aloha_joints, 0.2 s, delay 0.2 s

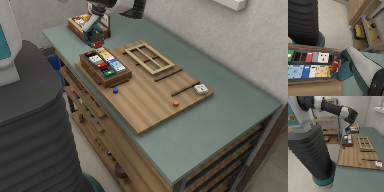R joints -11 67 97 89 -79 -58, 290 -474 126, -28 -18 -94, 39 88 -28, 25, tips 15 19 124, 14 73 125, 7 45 63, -10 43 56, -22 42 51. Torso joints 438. Base. Camera -677 -28 743, 59 -45 -67, -58 -81 4
[-0.191, 1.167, 1.701, 1.546, -1.386, -1.015, 0.26, 0.015, 0.019, 0.124, 0.014, 0.073, 0.125, 0.007, 0.045, 0.063, -0.010, 0.043, 0.056, -0.022, 0.042, 0.051, 0.438, 0.000, 0.000, 0.000]

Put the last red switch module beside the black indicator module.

[-0.174, 1.109, 1.741, 1.604, -1.492, -1.355, 0.10, 0.016, 0.040, 0.119, 0.017, 0.053, 0.120, 0.007, 0.045, 0.063, -0.011, 0.043, 0.055, -0.021, 0.041, 0.051, 0.438, 0.000, 0.000, 0.000]
